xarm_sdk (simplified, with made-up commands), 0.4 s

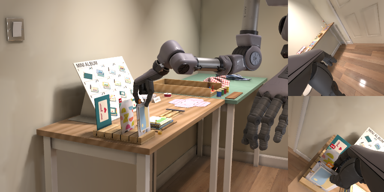R 455 -325 144, 1 -1 -100, 56 -83 1, 10, tips 15 35 125, 22 60 125, 5 60 125, -11 40 66, -27 38 60. L 593 425 239, 0 0 -100, -100 0 0, 96, tips 15 12 123, 26 -105 124, 5 -106 125, -16 -106 122, -40 -102 103. Base. Camera 1124 891 439, -47 -86 -19, -88 48 1
right.set_servo_cartesian([454.6, -325.5, 143.9, 179.2, 0.1, 34.1])
right.set_gripper_position(89)
right.move_thumb(15.1, 34.5, 124.5)
right.move_index(21.6, 59.5, 124.9)
right.move_middle(5.0, 59.6, 125.5)
right.move_ring(-11.3, 40.1, 66.4)
right.move_little(-27.0, 37.5, 59.8)
left.set_servo_cartesian([592.7, 424.9, 239.2, 180.0, 0.0, -90.0])
left.set_gripper_position(850)
left.move_thumb(15.0, 12.0, 123.1)
left.move_index(25.9, -105.4, 124.4)
left.move_middle(5.0, -106.2, 125.3)
left.move_ring(-16.1, -106.3, 121.7)
left.move_little(-39.7, -102.0, 103.2)
base.move(0.0, 0.0, 0.0)

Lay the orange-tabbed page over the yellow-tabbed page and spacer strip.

right.set_servo_cartesian([454.3, -324.9, 135.9, 179.1, -0.1, 34.1])
right.set_gripper_position(0)
right.move_thumb(15.1, 40.7, 124.5)
right.move_index(21.6, 55.5, 125.9)
right.move_middle(5.0, 54.6, 125.5)
right.move_ring(-11.3, 40.1, 66.7)
right.move_little(-27.0, 37.5, 60.0)
base.move(0.0, -0.3, 0.0)
